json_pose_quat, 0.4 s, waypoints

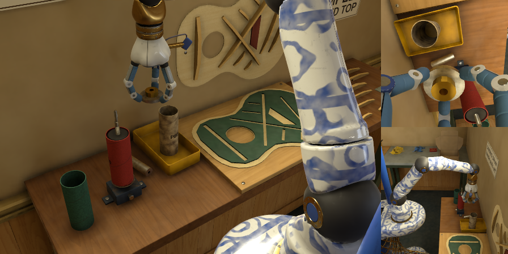R 566 28 230, 0 0 -100, -75 66 0, 47, tips 0 -31 146, 27 15 146, -29 16 146. Base. Camera -116 426 706, 64 -49 -59, -59 -81 2
{"arm": {"position": [0.566, 0.028, 0.230], "rotation": [0.002, 0.412, -0.911, -0.001], "gripper": 0.047, "thumb": [0.000, -0.031, 0.146], "index": [0.027, 0.015, 0.146], "middle": [-0.029, 0.016, 0.146]}, "base": [0.000, 0.000, 0.000]}

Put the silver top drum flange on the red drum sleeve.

{"arm": {"position": [0.528, 0.125, 0.282], "rotation": [0.003, 0.625, -0.780, -0.001], "gripper": 0.032, "thumb": [0.000, -0.012, 0.138], "index": [0.002, 0.003, 0.134], "middle": [-0.003, 0.002, 0.133]}}
